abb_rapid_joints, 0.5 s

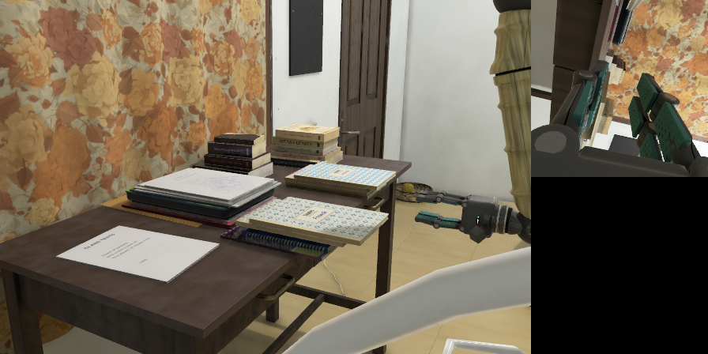R joints 122 14 1 133 24 104 87, 661 -404 44, 82 -57 1, 0 0 100, 36. Torso joints 504. Base. Camera 1115 668 426, -7 -96 -27, -100 8 -1
MoveAbsJ [121.9,14.4,0.8,132.6,23.6,104.2,86.9], vmax, fine, tool0;
g_MoveTo 36.4;
Set_torso [503.7];
Set_base [0.0,0.0,0.0];

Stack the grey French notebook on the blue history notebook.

MoveAbsJ [120.7,8.2,12.2,124.8,33.5,101.2,79.5], vmax, fine, tool0;
Set_base [0.1,0.0,0.0];
